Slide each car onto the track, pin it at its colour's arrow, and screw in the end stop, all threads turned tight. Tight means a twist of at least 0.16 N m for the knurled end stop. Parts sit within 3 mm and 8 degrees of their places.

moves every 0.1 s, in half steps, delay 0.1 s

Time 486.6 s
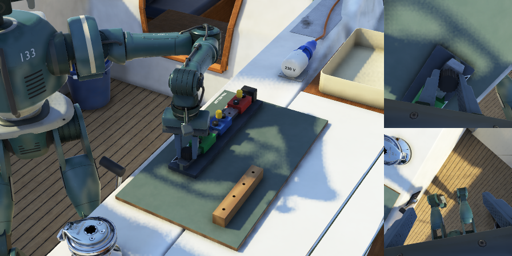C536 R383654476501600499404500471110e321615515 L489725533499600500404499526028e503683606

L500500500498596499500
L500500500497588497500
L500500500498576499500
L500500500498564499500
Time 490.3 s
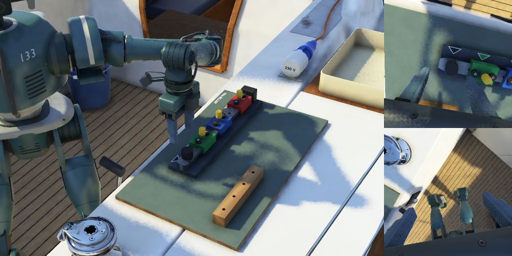C536 R383654476500600499404500472110e321616515 L485706532500600499553501585065e504684598

Re500498500 L461456491e500456475
Re502500500 L454456488e499458469
L454460488e497460468
L463468490e498470476
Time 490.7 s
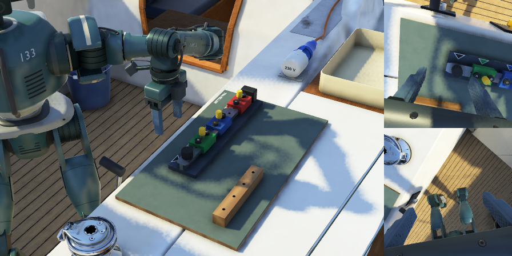C536 R383654476500600499404500471110e321615515 L478697531500600499553500585070e505676592

L476478493e497482480
L489490496e498488492
Le500498498
hold
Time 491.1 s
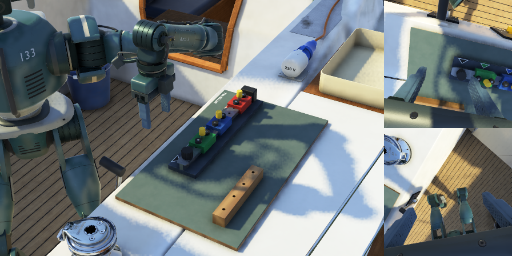C536 R383654476501600499404500471110e321615515 L472692529500600499553500585070e504671588

hold
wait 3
L500500498
hold
hold
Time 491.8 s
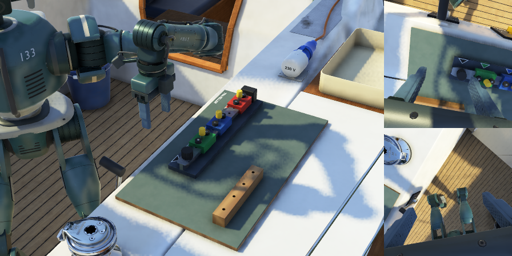C536 R383654476501600499404500471110e321615515 L472692529500600499553501585070e504671588

hold
hold
hold
hold
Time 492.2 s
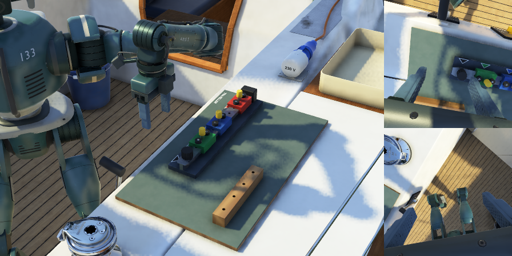C536 R383654476501600499404500471110e321615515 L472692529500600499553501585070e504671588

hold
hold
hold
hold
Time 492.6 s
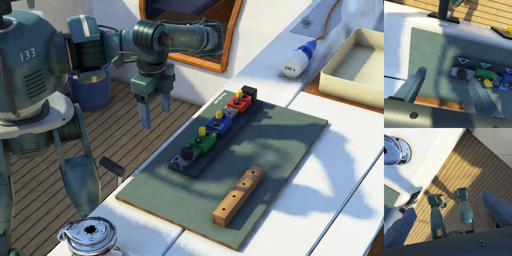C536 R383654476501600499404500471110e321615515 L472692529500600499553501585070e504671588

done
